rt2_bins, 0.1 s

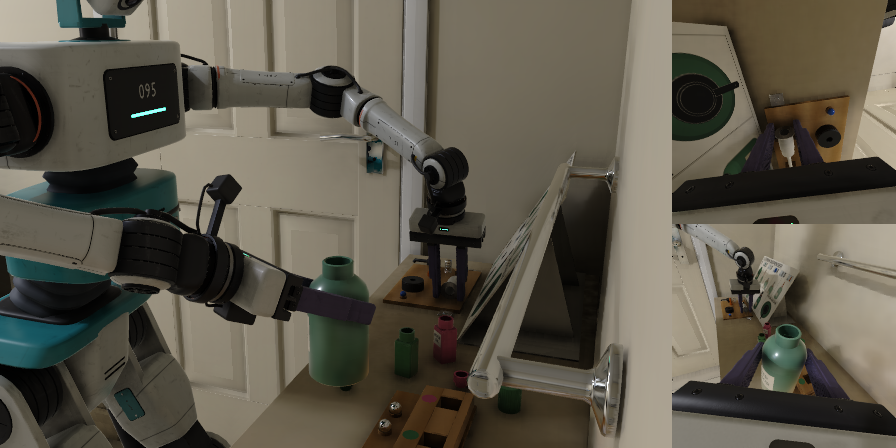R 489 -182 193, 55 72 -43, 79 -61 0, 73. L 578 296 28, 3 26 -97, -99 13 0, 35. Base. Camera 674 -901 503, -25 93 -28, 97 25 -1

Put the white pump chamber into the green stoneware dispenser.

0 129 147 128 128 128 128 129 128 128 137 128 128 128 206 128 128 128
